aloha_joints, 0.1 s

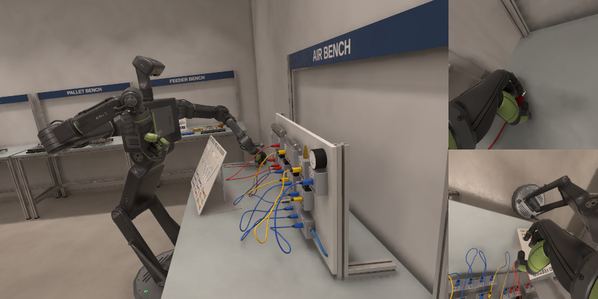R joints 90 88 -67 116 112 -96 -152, 375 -362 321, 67 28 -69, -73 11 -67, 15, tips 17 26 107, 17 68 108, 6 44 74, -10 40 66, -21 39 60. L joints 64 63 -100 95 -145 74 -54, 453 454 -4, 6 0 -100, -30 -95 -2, 15, tips 17 -26 107, 17 -68 108, 6 -44 74, -10 -40 66, -22 -39 60. Torso joints 460. Base. Camera 968 -1085 554, -43 87 -25, 90 42 -11
[1.121, 1.102, -1.740, 1.650, -2.522, 1.297, -0.936, 0.16, 0.017, -0.026, 0.107, 0.017, -0.068, 0.108, 0.006, -0.044, 0.074, -0.010, -0.040, 0.066, -0.022, -0.039, 0.060, 1.565, 1.531, -1.169, 2.029, 1.957, -1.684, -2.657, 0.15, 0.017, 0.026, 0.107, 0.017, 0.068, 0.108, 0.006, 0.044, 0.074, -0.010, 0.040, 0.066, -0.021, 0.039, 0.060, 0.460, 0.000, 0.000, 0.000]

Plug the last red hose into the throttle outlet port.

[1.098, 1.098, -1.723, 1.666, -2.531, 1.335, -0.817, 0.17, 0.017, -0.025, 0.107, 0.017, -0.068, 0.108, 0.006, -0.044, 0.074, -0.010, -0.040, 0.066, -0.021, -0.039, 0.059, 1.565, 1.529, -1.169, 2.027, 1.956, -1.684, -2.657, 0.15, 0.017, 0.026, 0.107, 0.017, 0.068, 0.108, 0.006, 0.044, 0.075, -0.010, 0.040, 0.066, -0.021, 0.039, 0.060, 0.460, 0.000, 0.000, 0.000]
